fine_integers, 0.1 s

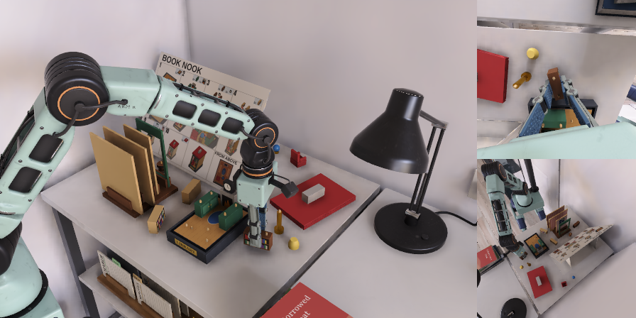R 535 -175 47, 0 0 -100, -86 -51 0, 21. Base. Camera 25 -810 817, 48 67 -57, 80 -60 -3
53517,-17470,4672,-27325,15476,-70,2076,0,0,0

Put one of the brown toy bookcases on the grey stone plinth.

53283,-17116,7872,-28509,13158,-68,0,0,2,0
